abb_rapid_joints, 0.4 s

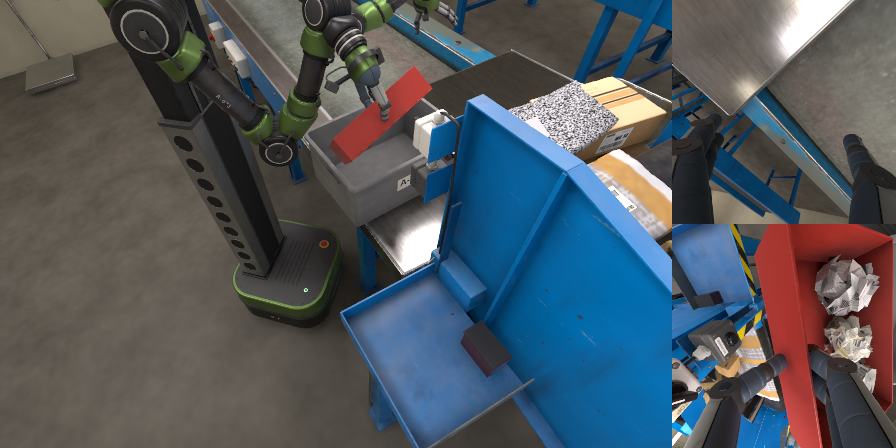R joints -23 22 136 129 110 38, 520 -144 377, 37 -3 -93, -62 74 -27, 0, tips 0 -5 143, 12 9 147, -12 9 147. L joints 41 36 75 -30 -112 -45, 532 687 178, 33 34 -88, -94 6 -33, 126, tips 0 75 145, 12 -74 147, -12 -74 147. Torso joints 769. Camera 677 -814 888, -26 55 -79, 95 30 -10
T_ROB_R: MoveAbsJ [-23.4,21.7,136.4,129.3,109.6,37.7], vmax, fine, tool0;
T_ROB_R: g_MoveTo 0.0;
T_ROB_R: Set_thumb [0.0,-4.5,143.3];
T_ROB_R: Set_index [11.5,8.8,146.9];
T_ROB_R: Set_middle [-11.5,8.9,147.2];
T_ROB_L: MoveAbsJ [41.0,35.7,75.1,-29.5,-111.9,-44.9], vmax, fine, tool0;
T_ROB_L: g_MoveTo 126.1;
T_ROB_L: Set_thumb [0.0,75.2,145.4];
T_ROB_L: Set_index [11.5,-74.1,146.5];
T_ROB_L: Set_middle [-11.5,-74.1,146.5];
Set_torso [769.0];

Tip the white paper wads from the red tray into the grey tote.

T_ROB_R: MoveAbsJ [-28.9,17.8,134.1,126.9,102.9,66.0], vmax, fine, tool0;
T_ROB_R: Set_thumb [0.0,14.0,133.7];
T_ROB_R: Set_index [11.5,-19.8,129.2];
T_ROB_R: Set_middle [-11.5,-18.1,131.2];
T_ROB_L: MoveAbsJ [41.0,35.7,75.3,-29.5,-112.0,-44.9], vmax, fine, tool0;
